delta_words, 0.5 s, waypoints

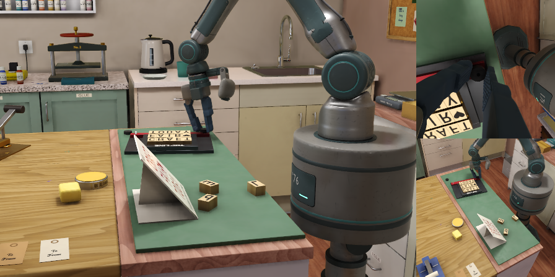R -1 381 1649, 18 98 -8, 90 -20 -39, 25. Base. Camera 429, 0 24 97, 100 0 0

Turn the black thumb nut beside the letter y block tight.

R left 12 up 1 near 8 tipnear 1 cw 68 close 5 B500500500
